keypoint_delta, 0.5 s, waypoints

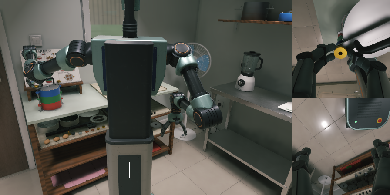R 190 671 1064, 0 100 0, -100 0 -6, 126, tips 0 -75 146, 12 74 147, -12 74 147. L -746 468 1313, 0 100 0, 91 0 42, 23, tips 0 20 145, 12 -19 146, -12 -20 146. Base. Camera 1465, 1 38 93, 100 -3 0

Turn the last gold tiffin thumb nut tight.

R500500500i500500500m500500500 L500501500484499484518500514t500480492i500515495m500516495 B500500500
